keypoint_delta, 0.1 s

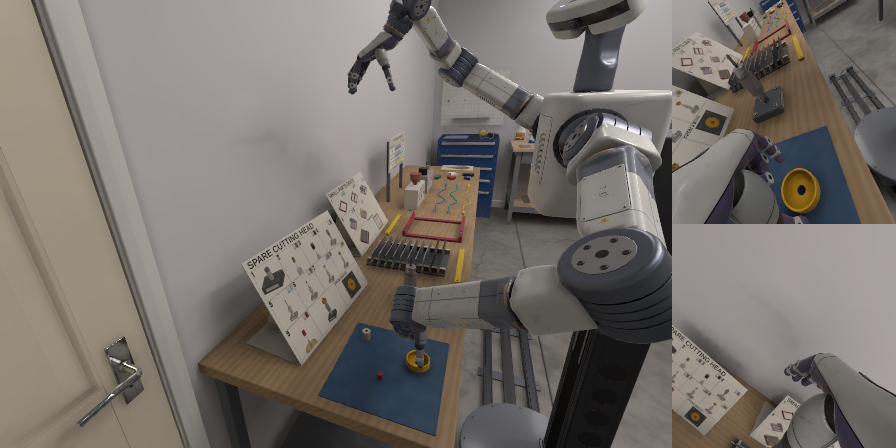R 101 -18 976, 0 100 0, -93 0 37, 96, tips 15 -12 123, 21 106 124, 4 106 125, -13 107 122, -28 104 102. L 166 571 605, 10 100 0, -12 1 -99, 46, tips 15 -5 125, 15 -88 125, 7 -44 74, -10 -40 66, -21 -39 60. Camera 630, -2 37 93, 100 5 0

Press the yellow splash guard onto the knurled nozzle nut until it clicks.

R500500500501500501500500501 L500500500500499495501500504t500500500i500500500m500500500r500500500l501500500
